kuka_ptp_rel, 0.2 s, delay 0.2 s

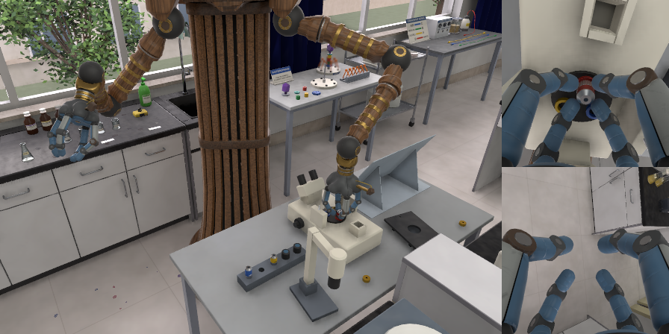R joints -87 -40 104 133 29 -91 109, 622 -519 469, 67 -21 -71, -20 -98 10, 50, tips 0 -35 179, 35 0 179, 0 35 179, -35 0 179. L joints 69 78 -127 105 65 -58 -134, 533 412 127, 1 0 -100, 100 -1 1, 31, tips 0 25 179, 25 0 178, 0 -25 179, -25 0 179. Torso joints 582. Base. Camera 1730 33 1073, -85 2 -52, 4 100 -2

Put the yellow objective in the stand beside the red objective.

R: PTP_REL {A1 -0.06, A2 -0.07, A3 0.11, A4 0.04, A5 0.09, A6 -0.08, A7 0.04}
R: GRIP(50.0)
L: PTP_REL {A1 0.32, A2 1.63, A3 0.72, A4 1.83, A5 1.06, A6 -0.66, A7 0.43}
L: GRIP(31.0)
SET_torso({t1 -0.8})
